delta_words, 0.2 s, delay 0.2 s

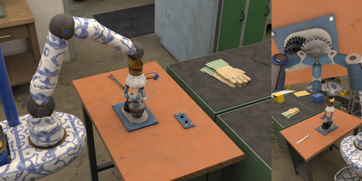R -15 973 1330, 1 100 0, -35 0 -94, 8, tips 0 -12 133, 11 6 132, -9 5 132. Base. Camera 1078, -1 57 82, 100 2 0

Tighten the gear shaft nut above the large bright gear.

R left 1 ccw 4 open 3t500499500i501501500m499500500
